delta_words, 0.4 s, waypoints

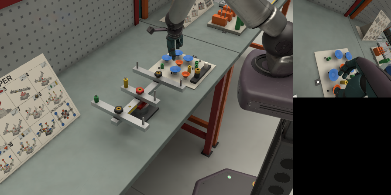R 119 764 1186, 15 98 -14, -5 14 99, 29, tips 15 25 125, 24 69 125, 7 69 125, -10 41 66, -22 39 60. Base. Camera 909, 0 65 76, 100 0 0

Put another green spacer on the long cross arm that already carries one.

R right 91 down 45 away 78 tipaway 8 cw 35 close 1t500499500i500499500m500501500r500500500l500500500 B500500500
